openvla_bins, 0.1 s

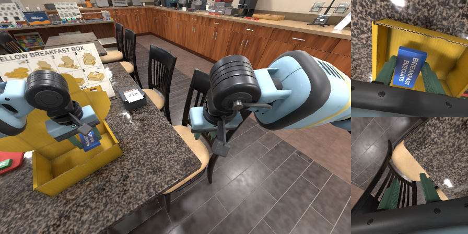R 90 54 389, -2 52 86, -99 9 -7, 40. L -297 81 437, -7 67 73, -76 44 -48, 49. Base. Head 0 44. Camera 1219, 0 -72 -69

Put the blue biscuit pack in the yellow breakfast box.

128 128 128 128 128 128 94 129 140 138 134 125 132 100 128 128 128 128 128
